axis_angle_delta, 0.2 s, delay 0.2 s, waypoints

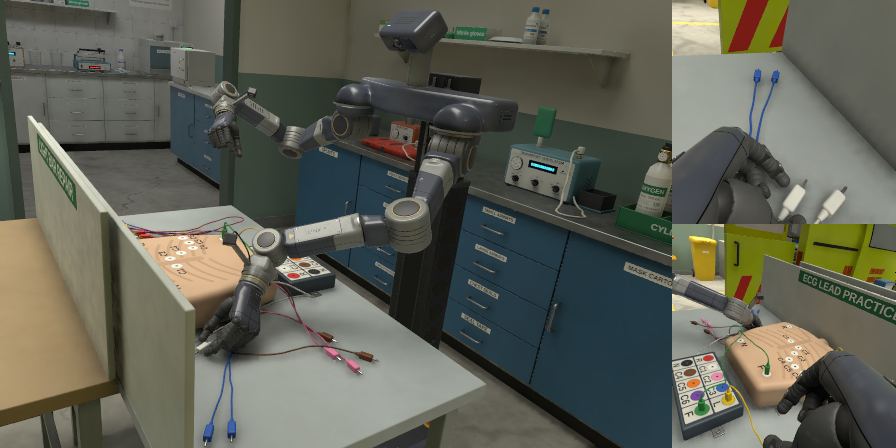R 415 -322 258, -19 50 -85, 75 63 21, 11, tips 15 28 124, 15 65 125, 7 44 74, -10 40 66, -21 39 59. L 726 243 15, 68 -17 -71, -16 -98 9, 17, tips 15 -25 124, 15 -69 125, 6 -44 74, -10 -40 66, -21 -40 59. Base. Camera 1071 1078 590, -57 -76 -33, -82 57 10

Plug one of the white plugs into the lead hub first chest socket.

right position: 0.0 0.0 0.0; gripper: 1.2; thumb: 0.0 0.0 0.0; index: 0.0 0.0 0.0; middle: 0.0 0.0 0.0; ring: 0.0 0.0 0.0; little: 0.0 0.0 0.0
left position: 0.1 0.0 -0.1; rotation: 0.35 -0.92 0.20 0.6; gripper: 1.2; thumb: 0.0 -0.3 0.0; index: 0.0 0.5 0.0; middle: 0.0 0.0 0.0; ring: 0.0 0.0 0.0; little: 0.0 0.0 0.0
base: 0.0 0.0 0.0
